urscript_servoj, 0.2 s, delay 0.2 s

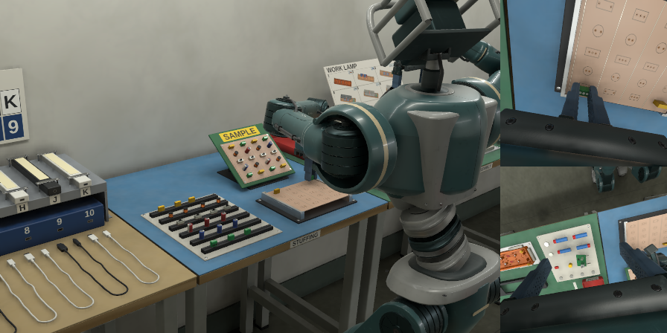R joints 122 77 -86 121 -64 116 -130, 311 -332 309, 0 0 -100, 0 100 0, 110. L joints 86 -16 -102 50 -86 80 -114, 481 -134 44, 0 0 -100, -1 100 0, 15. Torso joints 359. Base. Camera -688 1099 732, 71 -60 -37, -64 -77 3
servoj([2.1238, 1.3355, -1.4943, 2.1035, -1.1145, 2.0178, -2.2627]) # right
rq_move(0) # right
servoj([1.5002, -0.2710, -1.7716, 0.8778, -1.5033, 1.3895, -1.9870]) # left
rq_move(221) # left
set_torso([0.359])
set_base([0.000, 0.000, 0.0000])

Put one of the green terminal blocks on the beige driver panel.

servoj([1.4847, -0.2752, -1.7799, 0.8637, -1.5092, 1.3784, -1.9947]) # left
rq_move(233) # left
set_base([0.000, 0.000, 0.0001])
